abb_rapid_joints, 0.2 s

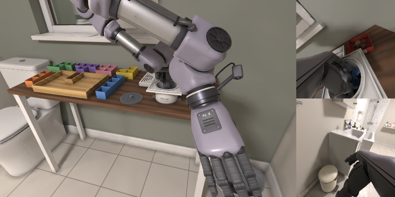R joints 38 -17 22 113 48 -52, 606 -69 133, 41 15 -90, 35 -94 0, 96, tips 15 -12 123, 26 105 124, 5 106 125, -16 106 122, -40 102 103. L joints -2 -5 62 -39 -80 129, 304 330 67, 1 0 -100, 41 -91 1, 31, tips 15 -24 125, 23 -70 125, 5 -70 126, -11 -40 66, -27 -38 59. Torso joints 774. Base. Camera 553 -344 427, -40 76 -51, 90 44 -3
T_ROB_R: MoveAbsJ [38.3,-17.1,21.5,112.9,48.4,-52.1], vmax, fine, tool0;
T_ROB_R: g_MoveTo 96.0;
T_ROB_R: Set_thumb [15.0,-12.1,123.1];
T_ROB_R: Set_index [25.9,105.4,124.4];
T_ROB_R: Set_middle [5.0,106.3,125.3];
T_ROB_R: Set_ring [-16.1,106.2,121.7];
T_ROB_R: Set_little [-39.7,102.0,103.2];
T_ROB_L: MoveAbsJ [-1.8,-5.1,61.8,-38.9,-80.2,129.2], vmax, fine, tool0;
T_ROB_L: g_MoveTo 31.5;
T_ROB_L: Set_thumb [14.6,-23.6,124.6];
T_ROB_L: Set_index [22.6,-70.2,125.3];
T_ROB_L: Set_middle [5.0,-69.9,125.5];
T_ROB_L: Set_ring [-11.3,-39.8,66.1];
T_ROB_L: Set_little [-27.1,-37.7,59.3];
Set_torso [773.9];
Set_base [0.0,0.0,0.0];

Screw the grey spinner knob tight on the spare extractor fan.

T_ROB_R: MoveAbsJ [37.9,-17.1,22.2,113.2,48.5,-52.6], vmax, fine, tool0;
T_ROB_R: Set_thumb [15.0,-12.0,123.1];
T_ROB_L: MoveAbsJ [6.4,-2.6,55.0,-23.2,-92.9,149.6], vmax, fine, tool0;
T_ROB_L: g_MoveTo 31.6;
T_ROB_L: Set_thumb [14.6,-22.8,124.6];
T_ROB_L: Set_index [22.9,-71.1,125.1];
T_ROB_L: Set_middle [5.0,-70.1,125.6];
T_ROB_L: Set_ring [-11.3,-39.8,66.2];
T_ROB_L: Set_little [-27.1,-37.7,59.4];
Set_base [-0.1,0.1,0.0];
